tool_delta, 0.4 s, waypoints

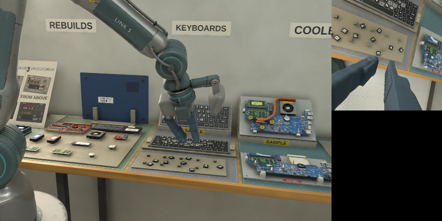R 82 300 780, 27 91 32, 96 -22 -20, 18. Base. Camera 427, 1 27 96, 100 -2 0

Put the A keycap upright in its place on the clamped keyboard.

R516505523516499407500
